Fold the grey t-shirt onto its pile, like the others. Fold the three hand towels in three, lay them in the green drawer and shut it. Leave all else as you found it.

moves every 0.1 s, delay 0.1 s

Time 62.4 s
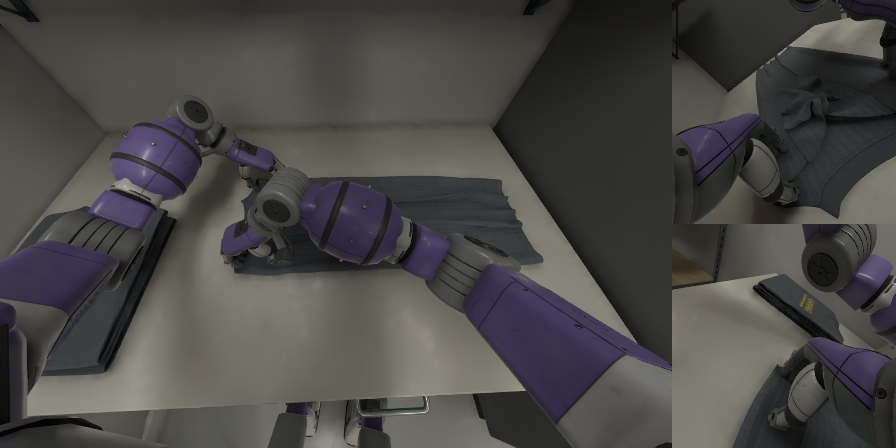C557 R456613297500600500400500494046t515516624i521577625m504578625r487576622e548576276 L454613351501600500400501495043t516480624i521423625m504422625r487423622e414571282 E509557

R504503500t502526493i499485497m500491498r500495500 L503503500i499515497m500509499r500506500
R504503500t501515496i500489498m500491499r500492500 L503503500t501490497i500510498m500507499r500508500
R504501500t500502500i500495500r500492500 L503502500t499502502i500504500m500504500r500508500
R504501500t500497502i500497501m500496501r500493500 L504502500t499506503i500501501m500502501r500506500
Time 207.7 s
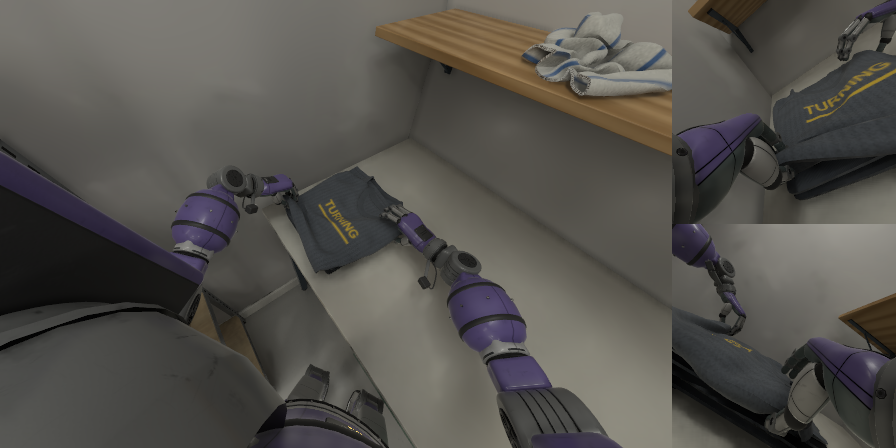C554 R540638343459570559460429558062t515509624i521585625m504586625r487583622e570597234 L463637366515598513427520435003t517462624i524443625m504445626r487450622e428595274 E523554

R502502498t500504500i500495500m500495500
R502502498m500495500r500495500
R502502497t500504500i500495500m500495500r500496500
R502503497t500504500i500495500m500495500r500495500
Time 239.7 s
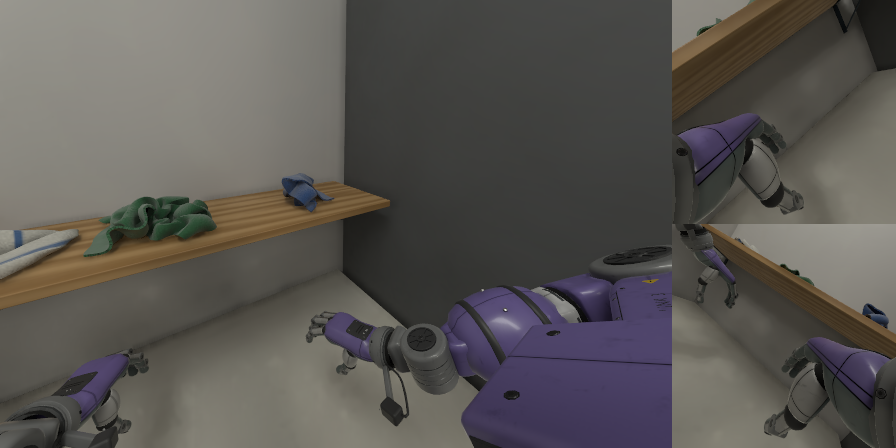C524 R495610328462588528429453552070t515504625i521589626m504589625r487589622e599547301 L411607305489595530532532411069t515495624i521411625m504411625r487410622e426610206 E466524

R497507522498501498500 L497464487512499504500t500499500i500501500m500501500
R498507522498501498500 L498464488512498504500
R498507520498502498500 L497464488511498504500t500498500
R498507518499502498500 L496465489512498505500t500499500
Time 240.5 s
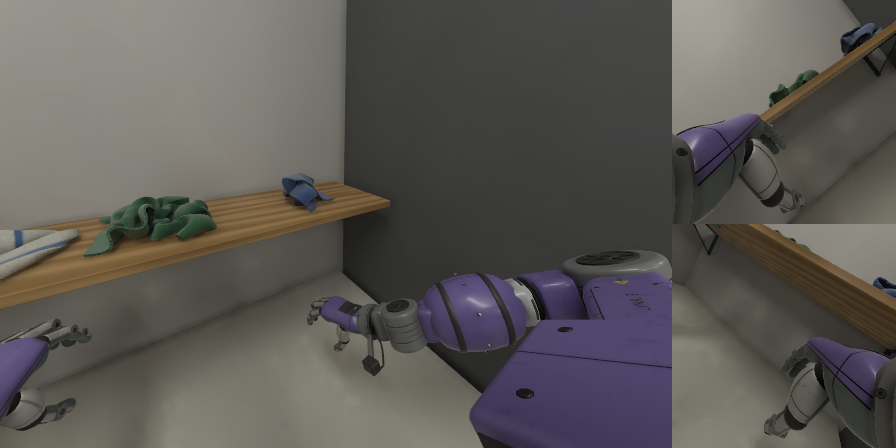C524 R494616344468591525428459557070t515504625i521589626m504589625r487589622e594551306 L407577297476578558529563428066t515493624i521413625m504412625r487412622e424609200 E466524

R499508512498500498500 L493466496504497502500m500501500r500501500
R500508511499500497500 L492466497501497501500
R500508511499500497500 L493465497501497500500t500499500i500501500r500501500
R499508510498500498500 L493465497501497500500m500501500
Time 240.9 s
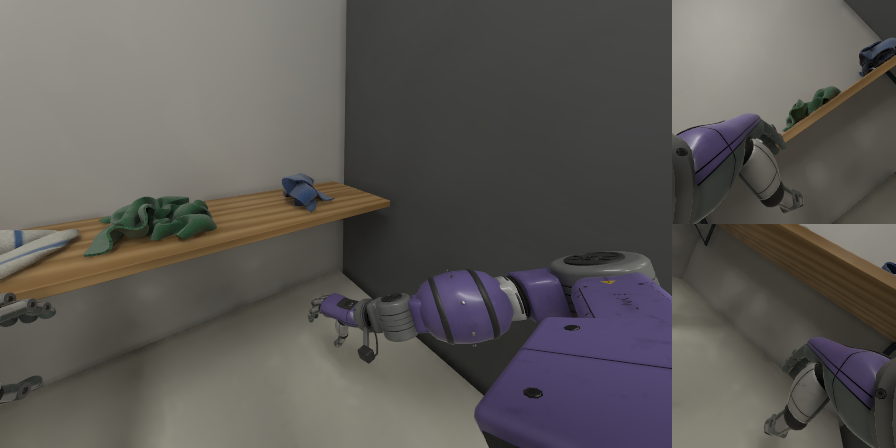C524 R493619349471593523427463558070t515504625i521589626m504589625r487589622e592553308 L404563295472572563529569434065t515493624i521413625m504413625r487413622e419606205 E466524

R500508509498500498500 L492466497501497501500r500501500
R500507508498501498500 L492468498501497501500i500501500
R499507507498500498500 L493470499501497501500t500499500r500501500
R500507507498500498500 L494472500501497500500m500501500
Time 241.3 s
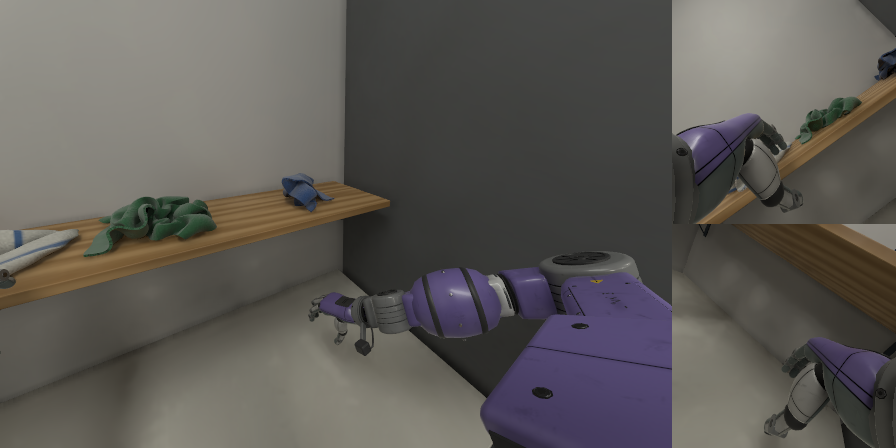C524 R493622353474594520426467559070t515504625i521589626m504589625r487589622e590554310 L401549294468571563531570436064t515493624i521414625m504414625r487413622e411598215 E466524

R500505507499500498500 L494475501501497500500m500501500r500501500
R501504506 L492478504497497498500t500499500i500501500
R501504505 L490480507493497496500r500501500
R501503505 L488480512491498495500t500494500i500503500m500501500r500501500
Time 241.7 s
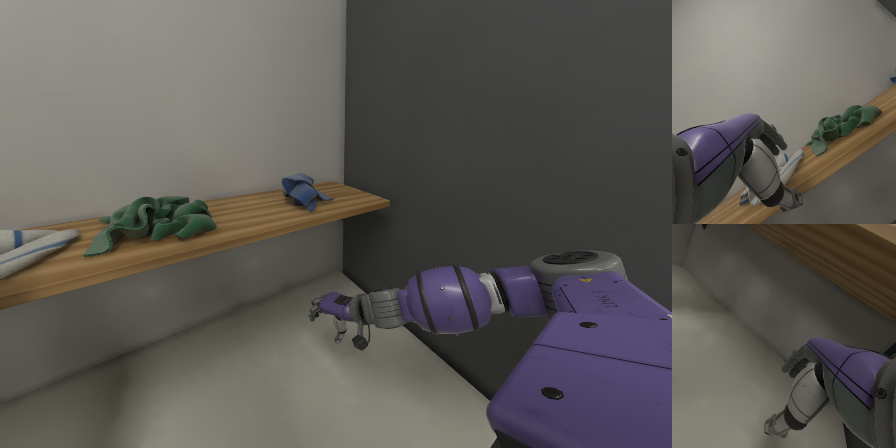C524 R493624355476595518426470560070t515504625i521589626m504589625r487589622e588555311 L398539294466572561535570437062t515492624i521414625m504415625r487414622e406589224 E466524

R500503504 L485480517491498494500t500499500i500501500m500501500r500502500
R500503504 L483482522491497494500t500495500i500503500m500502500r500501500
R501503504 L481483525490497495500t500501500i500501500m500502500r500501500
R501503503 L478484528490497495500r500501500
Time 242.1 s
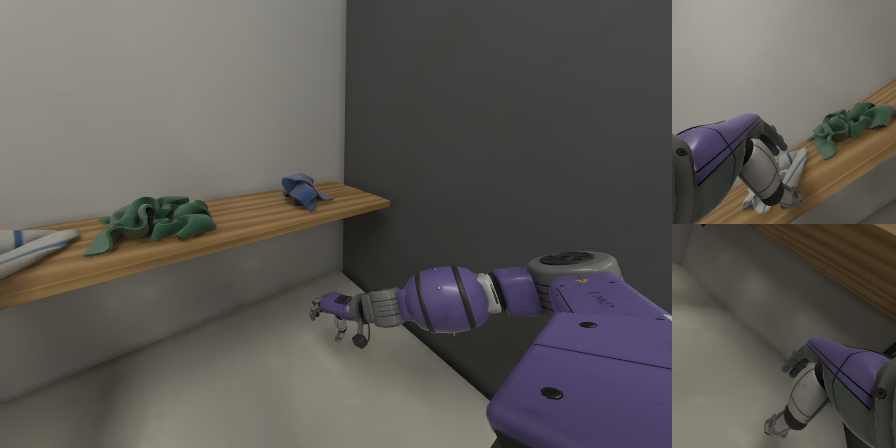C524 R494626357476595518426470560070t515504625i521589626m504589625r487589622e587555311 L393531300471581550542558430058t515489624i521416625m504415625r487416622e402575235 E466524

R501502503 L477486530491497495500t499500500
L476488534491497494500t499500500m500501500r500501500
R501501502 L477491533492497495500
L485494522495498497500
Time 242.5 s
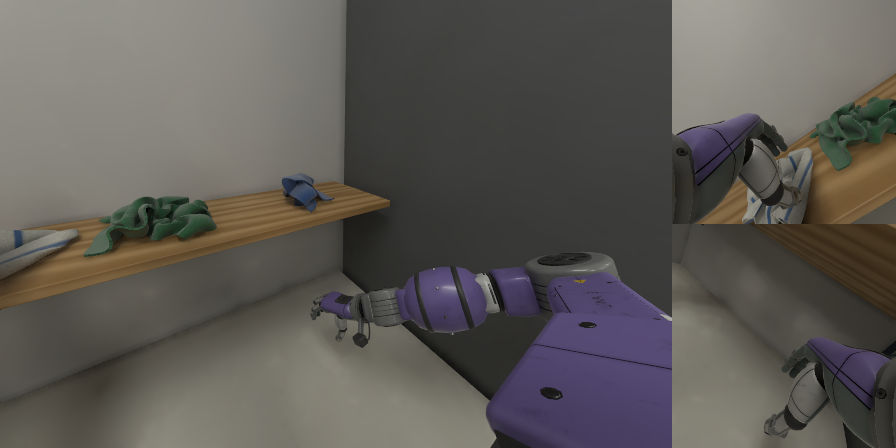C524 R494627358477595519426470560070t515504625i521589626m504589625r487589622e587555312 L384526312476590537549544425056t515489624i521417625m504417625r488417622e401560244 E466524

L494499508
L499500501
hold
hold
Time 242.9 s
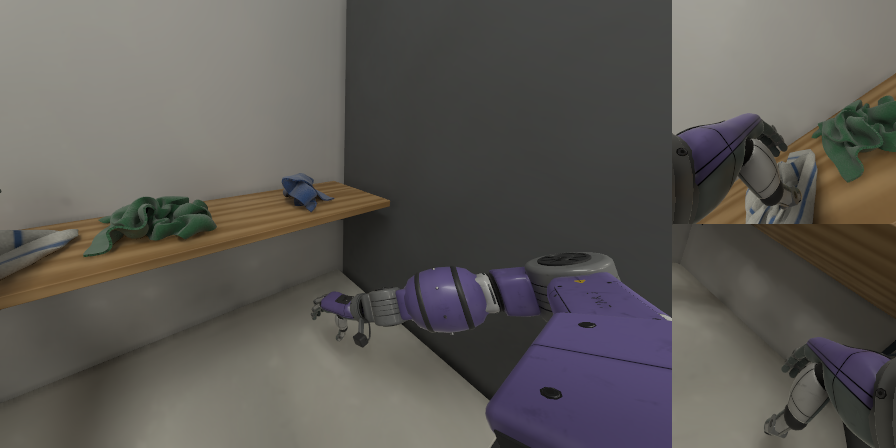C524 R494627359476595519426470560070t515504625i521589626m504589625r487589622e587556312 L380524318478592532552539424056t515489624i521417625m504418625r488417622e402554247 E466524

hold
R499500500 L499501501
L498501500
hold
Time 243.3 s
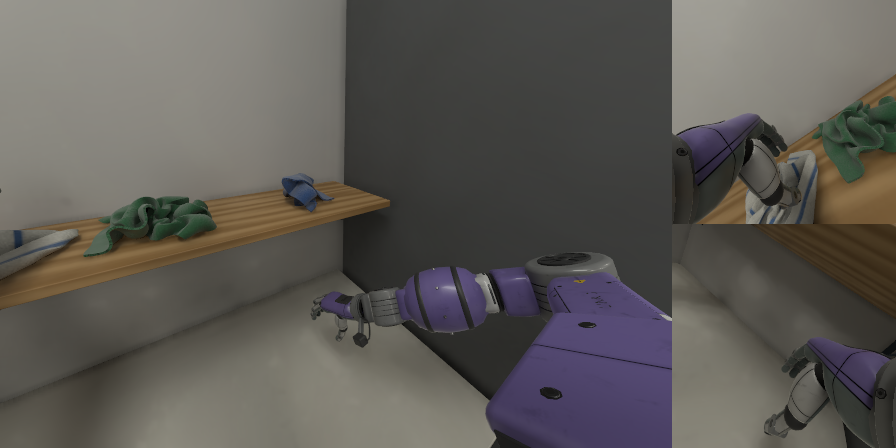C524 R494627359476595519426470560070t515504625i521589626m504589625r487589622e587556312 L380524318478592532552539424056t515489624i521417625m504418625r488417622e402554247 E466524

hold
hold
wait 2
Re502508496
Re503514494
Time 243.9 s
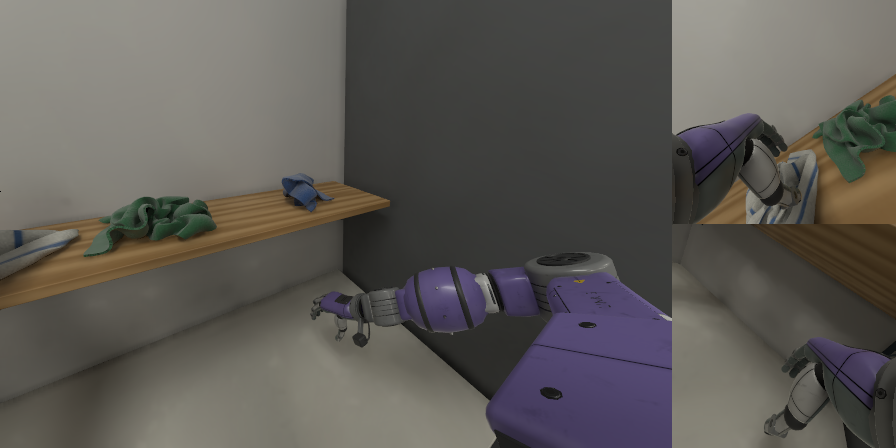C524 R494627359476595519426470560070t515504625i521589626m504589625r487589622e587556312 L379524318478592532552539424056t515489624i521417625m504418625r488417622e402554247 E466524

Re504516492
Re502515493
Re502515492
R500501500e502516492
